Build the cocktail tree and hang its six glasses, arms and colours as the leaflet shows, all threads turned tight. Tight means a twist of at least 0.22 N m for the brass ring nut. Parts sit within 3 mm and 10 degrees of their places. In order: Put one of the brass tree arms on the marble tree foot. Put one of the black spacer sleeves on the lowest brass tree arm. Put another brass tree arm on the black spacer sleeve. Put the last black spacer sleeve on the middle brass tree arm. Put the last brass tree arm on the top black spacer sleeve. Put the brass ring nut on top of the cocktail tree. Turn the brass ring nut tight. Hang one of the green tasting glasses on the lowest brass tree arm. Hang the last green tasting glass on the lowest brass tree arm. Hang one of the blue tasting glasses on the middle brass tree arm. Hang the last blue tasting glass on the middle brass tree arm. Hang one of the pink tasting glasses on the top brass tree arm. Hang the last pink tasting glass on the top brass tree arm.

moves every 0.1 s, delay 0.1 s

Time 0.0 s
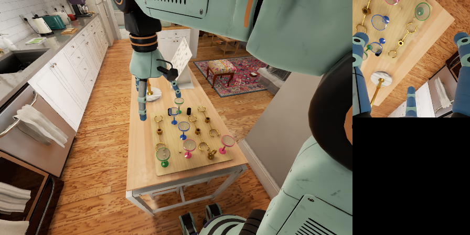C547 R484563329501600499404501472142t500418647i571541647m429541647e542510265 E484547

hold
E507501
E526504
E554509
E585514
E614519
E636523
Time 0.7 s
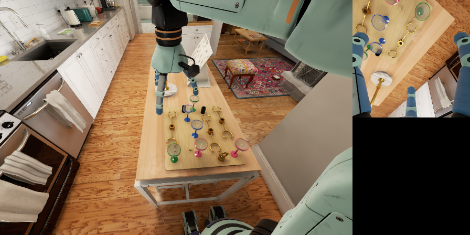C549 R509563331501600499400501497142t500418647i571541647m429541647e549509255 E498549

E652525
E660526
E659526
E650525
E634522
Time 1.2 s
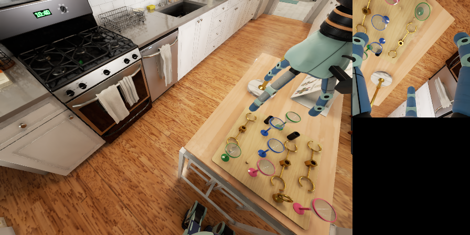C556 R576560302500600499424501565142t500418647i571541647m429541647e554507218 E541556

E610518
E580513
E546508
hold
hold
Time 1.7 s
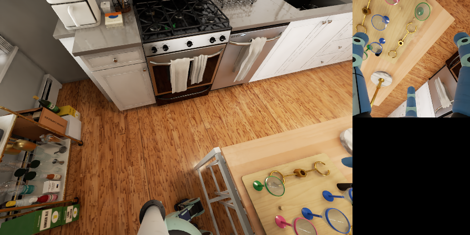C562 R602559252499600499473501596142t500418647i571541647m429541647e538505194 E574562

hold
hold
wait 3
B499501498
B498503496
B497505493
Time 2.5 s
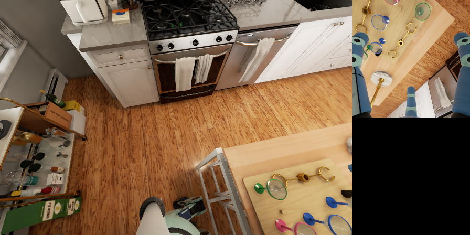C562 R602559250499600499474500597142t500418647i571541647m429541647e537505194 E575562

B495508489
B493510486
B492512483
B491514480
B490516477
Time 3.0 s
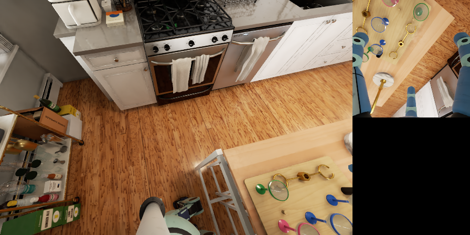C562 R602559250499600499474500597142t500418647i571541647m429541647e537505194 E575562

B488518475
B487520472
B486522469
B485525466
B484526464
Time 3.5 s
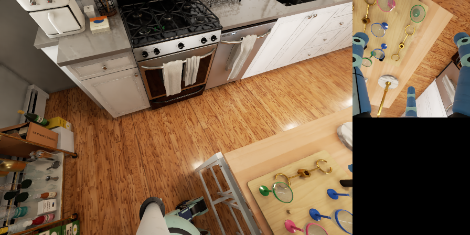C562 R602559250499600500474500597142t500418647i571541647m429541647e536505195 E575562

B483528462
B482529459
B481531457
B480532455
B480534453
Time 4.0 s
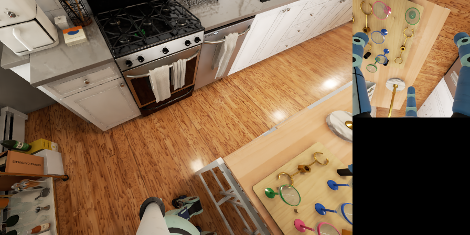C562 R602559250499600500474500597142t500418647i571541647m429541647e536505195 E575562

B479535451
B478536450
B477537448
B477538448
B477539446
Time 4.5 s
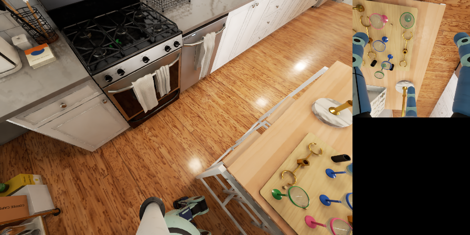C562 R602558250499600500474500597142t500418647i571541647m429541647e536505195 E575562

B476540445
B476541445
B476541444
B475541443
B475541443
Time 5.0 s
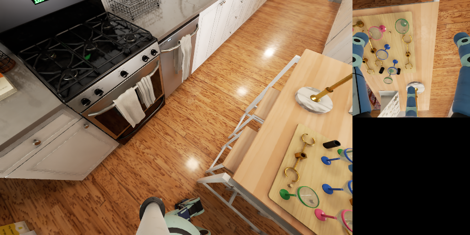C562 R602558250499600499474500597142t500418647i571541647m429541647e536505195 E575562

B475541443
B476542443
B476542443
B475541443
B476540444
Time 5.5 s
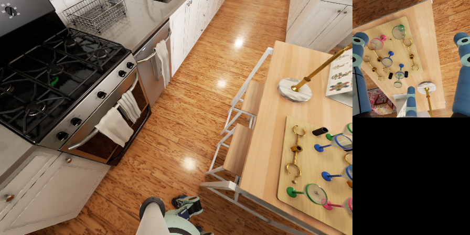C562 R602559250499600499474500597142t500418647i571541647m429541647e536505195 E575562

B476540444
B476540445
B476539446
B477538448
B478537449
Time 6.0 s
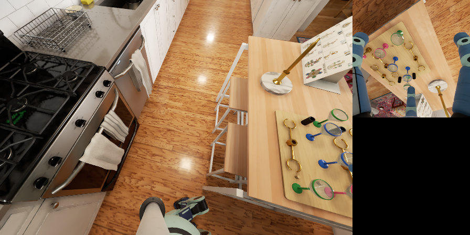C562 R602558250499600499474500597142t500418647i571541647m429541647e536505195 E575562

B479536450
B479535452
B480533455
B481531456
B481530458
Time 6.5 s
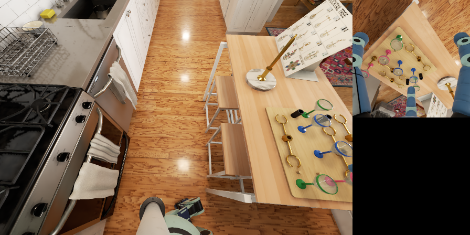C562 R602558250499600499474500597142t500418647i571541647m429541647e536505195 E575562

B482528461
B483527463
B485525465
B486523467
B487521470
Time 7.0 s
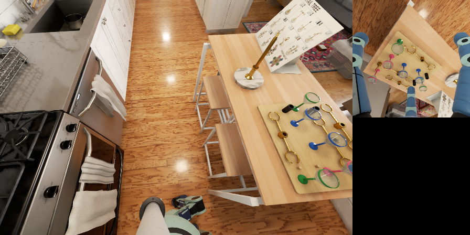C562 R602558250499600499474500597142t500418647i571541647m429541647e537505194 E575562

B487519473
B489517476
B490515479
B492513482
B493511485
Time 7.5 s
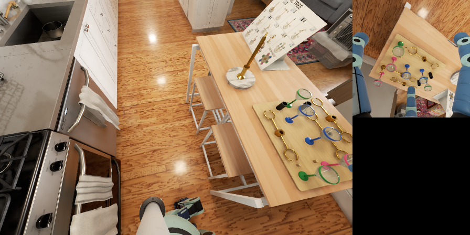C562 R602558250499600499474500597142t500418647i571541647m429541647e537505194 E575562

B494509487
B496507490
B497504494
hold
hold
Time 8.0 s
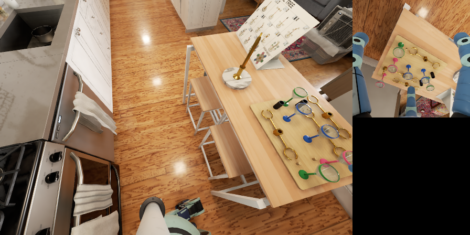C562 R602559250499600499474501597142t500418647i571541647m429541647e537505193 E575562

hold
hold
hold
hold
hold
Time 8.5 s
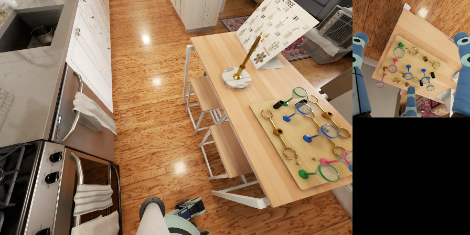C562 R602559250499600499474501597142t500418647i571541647m429541647e537505194 E575562

B500501500
B501504500
B502508500
B502512500
B503515499
B503519499
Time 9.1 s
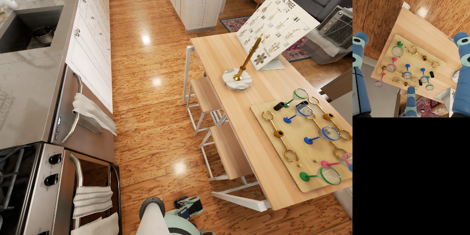C562 R602559250499600499474500597142t500418647i571541647m429541647e537505195 E575562

B504522499
B505525500
B505528500
B505530499
B506532499
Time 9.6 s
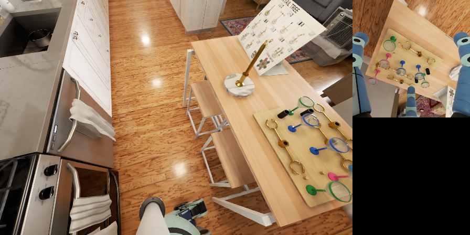C562 R602559250499600499474500597142t500418647i571541647m429541647e537505195 E575562

B507534499
B507536499
B507537499
B507538499
B507539499
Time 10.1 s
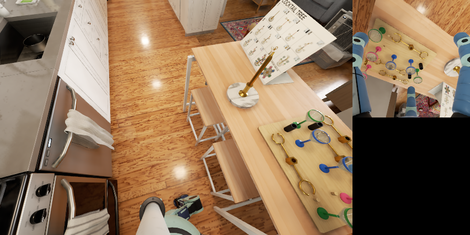C562 R602559250499600499474500597142t500418647i571541647m429541647e537505196 E575562

B507539499
B507538499
B507537499
B507537499
B507535499
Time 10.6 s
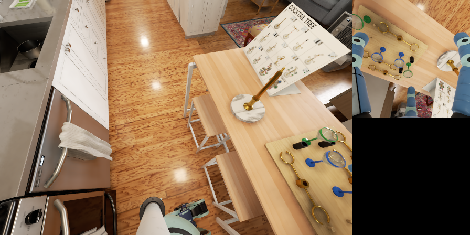C562 R602559250499600499474500597142t500418647i571541647m429541647e537505196 E575562

B506533499
B506531499
B506530499
B505527500
B504524500
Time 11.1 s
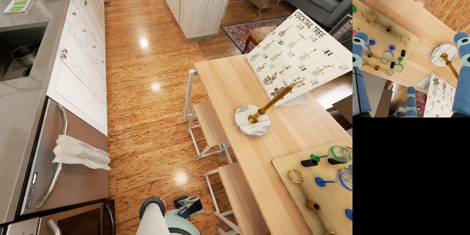C562 R602558250499600499474501597142t500418647i571541647m429541647e537505195 E575562

B504520499
B503517499
B503514500
B502510500
B501506500
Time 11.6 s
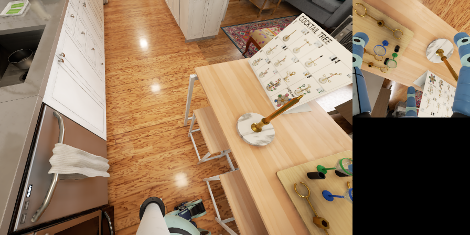C562 R602558250499600499474501597142t500418647i571541647m429541647e537505194 E575562

hold
B500501500
B500502500
B501503500
B501503500
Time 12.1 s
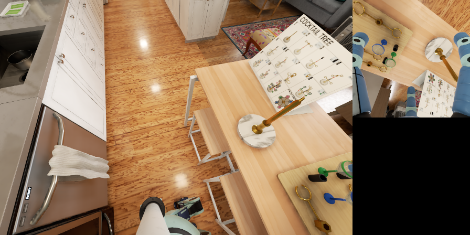C562 R602559250499600499474500597142t500418647i571541647m429541647e537505194 E575562

B501504500
B501505500
B501507499
B501508499
B501508500
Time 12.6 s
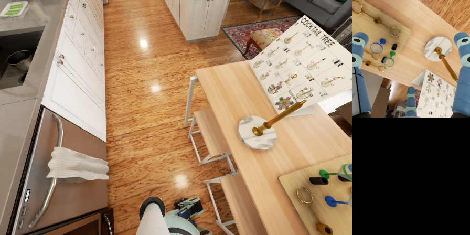C562 R602559250499600499474500597142t500418647i571541647m429541647e537505194 E575562

B502508500
B502508500
B502509500
B502510500
B502510500
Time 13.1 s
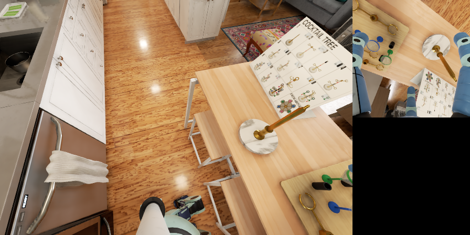C562 R602559250499600499474500597142t500418647i571541647m429541647e537505194 E575562

B502510500
B502511499
B502511499
B501510500
B501510500
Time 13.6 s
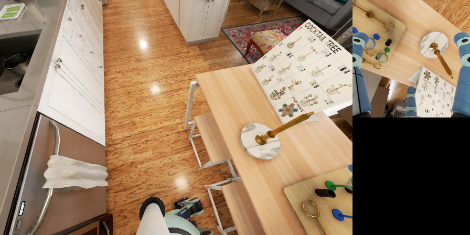C562 R602559250499600499474501597142t500418647i571541647m429541647e537505194 E575562

B502510500
B502510500
B502509500
B502508499
B502508499
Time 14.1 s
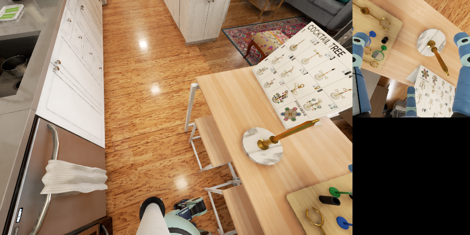C562 R602559250499600499474501597142t500418647i571541647m429541647e537505194 E575562

B501507500
B501506500
B501506500
B501505500
B500503500
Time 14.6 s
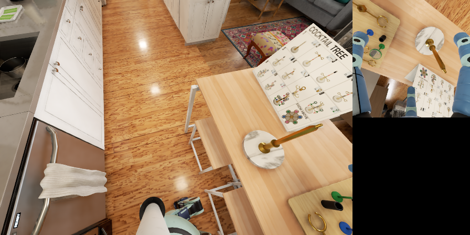C562 R602559250499600499474500597142t500418647i571541647m429541647e537505194 E575562

B500502500
hold
hold
B500501500
hold
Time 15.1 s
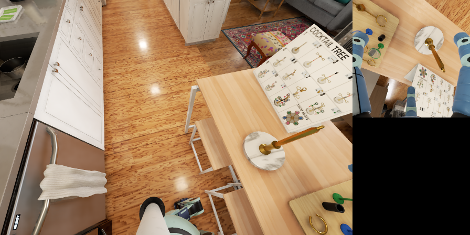C562 R602559250499600499474501597142t500418647i571541647m429541647e537505194 E575562

B501502500
B501503500
B501504500
B501504500
B501504500
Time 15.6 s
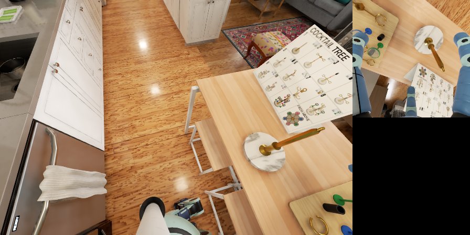C562 R602559250499600499474500597142t500418647i571541647m429541647e537505194 E575562

B500504500
B500504500
B501505500
B501505499
B501505499
